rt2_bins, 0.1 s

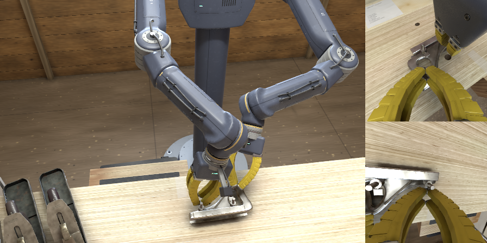R 815 -131 33, 17 -27 -95, 9 -95 29, 1. L 778 -15 34, 66 -27 -70, -38 -93 0, 0. Camera 1345 -196 880, -70 3 -71, 5 100 -1

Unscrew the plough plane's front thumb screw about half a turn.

0 128 128 128 129 128 128 197 128 128 128 128 128 128 254
